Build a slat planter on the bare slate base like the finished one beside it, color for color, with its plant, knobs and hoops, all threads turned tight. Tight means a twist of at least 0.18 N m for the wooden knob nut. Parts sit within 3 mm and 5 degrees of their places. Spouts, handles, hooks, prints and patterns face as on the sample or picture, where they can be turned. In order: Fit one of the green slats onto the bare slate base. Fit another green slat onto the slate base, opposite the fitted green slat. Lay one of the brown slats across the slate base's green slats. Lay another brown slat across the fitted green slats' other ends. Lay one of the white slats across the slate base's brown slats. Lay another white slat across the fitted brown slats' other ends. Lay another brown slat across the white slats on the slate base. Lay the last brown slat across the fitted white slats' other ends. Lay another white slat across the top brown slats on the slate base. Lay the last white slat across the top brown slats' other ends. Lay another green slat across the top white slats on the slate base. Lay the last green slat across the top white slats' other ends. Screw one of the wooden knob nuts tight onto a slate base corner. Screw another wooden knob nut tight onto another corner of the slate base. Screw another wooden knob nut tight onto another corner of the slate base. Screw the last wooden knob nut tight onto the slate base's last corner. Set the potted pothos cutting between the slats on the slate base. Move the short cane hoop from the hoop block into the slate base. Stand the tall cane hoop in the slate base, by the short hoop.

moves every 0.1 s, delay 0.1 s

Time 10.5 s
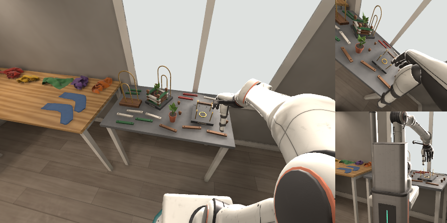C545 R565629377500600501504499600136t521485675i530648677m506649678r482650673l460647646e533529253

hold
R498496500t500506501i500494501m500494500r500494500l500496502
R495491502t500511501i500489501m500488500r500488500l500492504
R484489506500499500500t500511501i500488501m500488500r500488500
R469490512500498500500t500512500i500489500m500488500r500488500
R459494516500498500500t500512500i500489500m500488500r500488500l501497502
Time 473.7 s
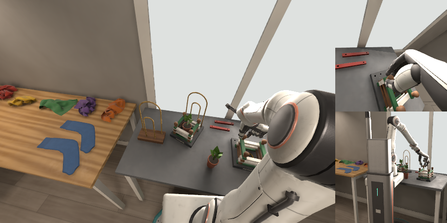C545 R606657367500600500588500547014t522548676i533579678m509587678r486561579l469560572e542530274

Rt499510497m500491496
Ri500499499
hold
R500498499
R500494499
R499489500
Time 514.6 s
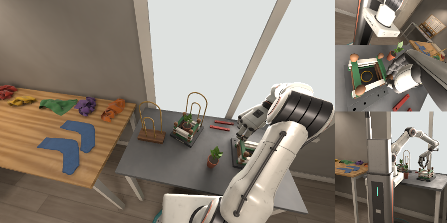C545 R609659365500600499412499453015t521550676i534584678m508589678r486561579l469560572e576557311

R499499501501497499500t500498500i500501500m500501500
R499499500500495500500t500497500i499501500m500502500
R500499500500486500500t500494500i499505499m500504500r500499502l500499502
R500500501501475500500i499506499m500504500
R499500501501463500500t500496501i499506499m500501500r500497509l501497507
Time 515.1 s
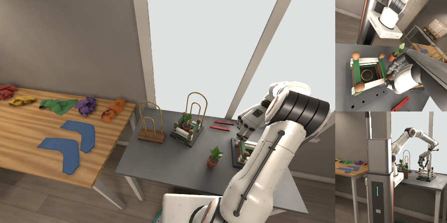C545 R609659366500600500417500444024t521546676i534588679m509593678r486561579l469559572e575558312

R499499501500454499500i500502500m500498500r500498506l501498504
R498499501500450499500t500499500m500497500r500496506l501498508
R498499500499450499500t500499500i500498500r500498505l501499506
R498499499499449499500i500499500l501499506
R498498500499451499500i500499500r500500503
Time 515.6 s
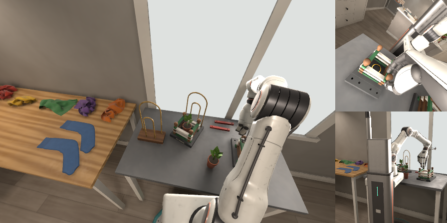C545 R608659367499600501486501401030t521542676i533593678m509593678r486556589l469556582e564554315

R498498500499461499500r500501502
R498499499500472499500r500501502
R500499499500486500500
hold
hold
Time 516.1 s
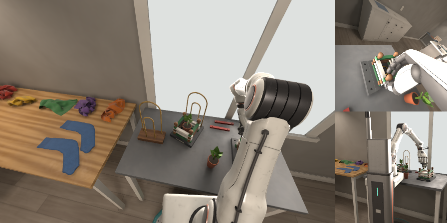C545 R608659367500600500546501411030t521541677i533592678m509592678r486557593l470555585e555546309

R500500499500500499500
hold
hold
Rt500503500i500497500m500497500
Rt500505500i500495500m500495500
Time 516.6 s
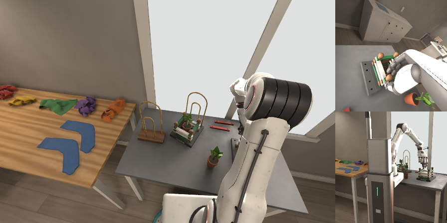C545 R608659367500600500546500411030t521541677i533592678m509592678r486557593l470555585e554546309

R499499499500501500500t500505500i500495500m500495500
Rt500505500i500495500m500500499
R500499499500502500500t500504500i500495500m500501499
R500499500500504500500t500504500i500499500
R500499500500508500500t500500499i500499500m500499500
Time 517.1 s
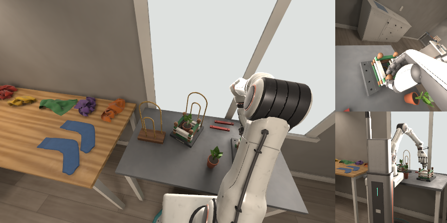C545 R608659367500600500544500410019t521548677i534585679m509591678r486557593l470555585e555546309

R500499499500512500500t501511497i499493498m500493498r500500499l500500498
R500500499500516500500t502523492i498486495m499487495r500500496l501500496
R500500499500520500500t504532488i497483494m499483493
R500499499501522500500t504530488r500500496l501501496
R500499498501523501500m500483493r500500496l501501496
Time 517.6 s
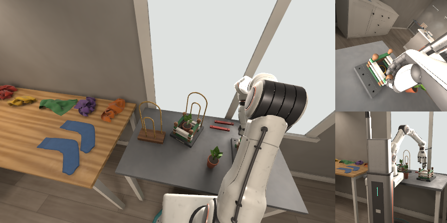C545 R608659367501600500516500401014t521551676i534583678m508590678r486557590l470555581e558550313

R500499498500523501500t504527490i497487495m500484494r499500496
R500499499500521500500t504522492i497489496m500487495r499501496l500501497
R499499499501517500500t505525491i497488496m499485494r500501496l500501497
R499499499501512500500t506528489i497486495m499483493r500501496l500501497
Rt506530488m499482492r500501497l500501497
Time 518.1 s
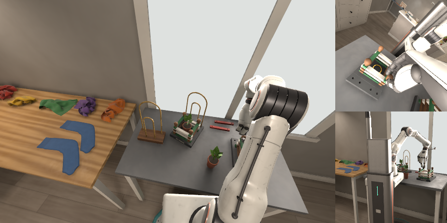C545 R609659366501600500478500402014t520551676i534582678m509590678r486557583l470557576e565555316

Ri496485494r499501497
Rr499502498l500501498
Rl500501499
R498499500500501500500
R498499500500504500500t507530488r500502499
R499499499501508500500
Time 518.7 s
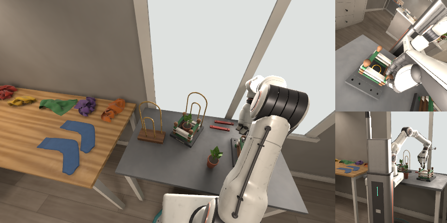C545 R609659367501600500475500403013t520552676i534582678m509590678r486559580l469559573e566556316

R499499499501515500500
R499499499500520501500
R499499500500519501500
R499499500501515500500
R498499500501508500500
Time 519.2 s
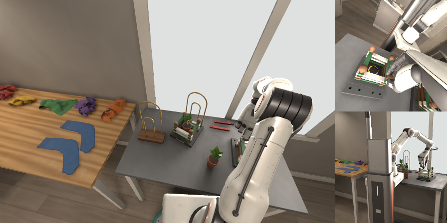C545 R609659366500600499450499413013t520552676i534582678m509591678r486561579l469559572e570558316

hold
hold
R498499500501504500500
R498499500501509500500
R498499500501515500500t508530488m499481492
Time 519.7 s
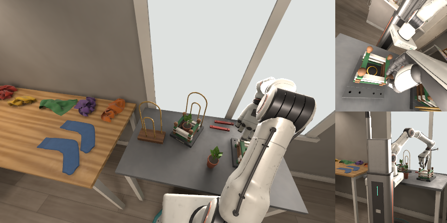C545 R609659366500600499442500418013t520552676i534582678m509590678r486561579l469559572e571558315

R498499500501520500500
R498498500501519500500
R498498500501515500500
R498499501501509500500
hold
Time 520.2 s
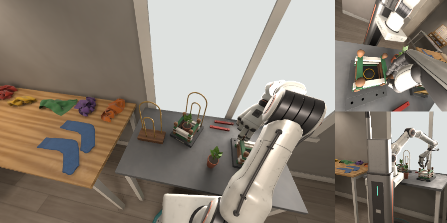C545 R609659365500600499422500438013t520552676i534582677m508590678r486561579l469559572e574558313

Rt503528489m500480492
hold
Rt501521492i498490496m500485494
Rt500507498i499496499m499495498
R498498502501499500500t500499500i500501500m499500500
Rt500499500m500501500
R498499502500499499500t500498500i499502500m500501500
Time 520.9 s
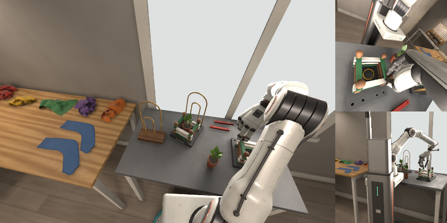C545 R609659365500600500419500441013t525552676i534582678m508592678r486561579l469559572e575558312

R498499501500498499500t499498500i499501500m500502500
R499499501500495500500t499493500i499505500m500505500r500499502l500499502
R499499501501488500500t497491500i499506499m500504500r500496504l500500504
R499499501501479500500i499506499m501501499r500497508l500499505
R499499500500470500500t497496501i500505500m501497500r500499506l501497508
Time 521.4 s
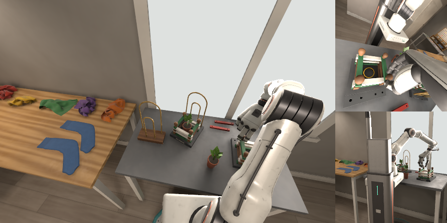C545 R609659366500600500428500431029t524543676i533591678m508597678r486558583l468559575e574558313

R499499500500464499500i500502501m501496500r500500504
R499499500500469499500i500499500r500500503l501499503
R499499500499478499500i500498500m500498500r500500503l501500503
R500500500499488499500r500500503
R499499500r500500503
